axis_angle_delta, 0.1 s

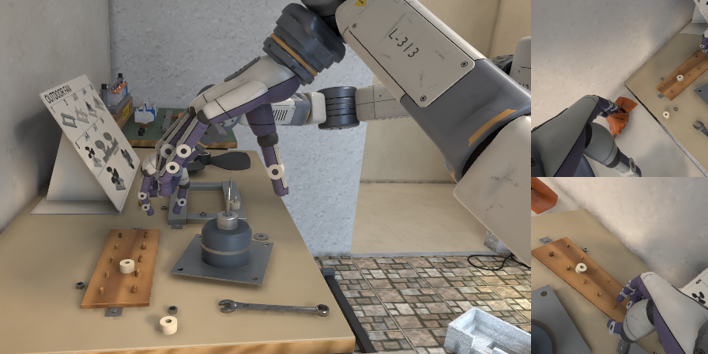R 706 -166 77, 0 0 -100, 97 25 0, 20, tips 15 22 124, 15 71 125, 7 44 74, -10 41 66, -21 40 59. L 566 190 258, 0 0 -100, -100 0 0, 96, tips 15 12 123, 21 -106 124, 4 -106 125, -13 -107 122, -28 -104 102. Base. Camera 539 650 414, -3 -95 -31, -100 1 6

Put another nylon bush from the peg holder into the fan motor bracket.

right position: 0.1 -0.3 -0.1; rotation: 0.91 0.42 -0.03 0.2; thumb: 0.0 -0.1 0.0; index: 0.0 0.0 0.0; middle: 0.0 0.0 0.0; ring: 0.0 0.0 0.0; little: 0.0 0.0 0.0
left position: 0.1 -0.4 0.0; rotation: 0.99 0.12 -0.10 0.2
base: -0.2 1.7 -0.6
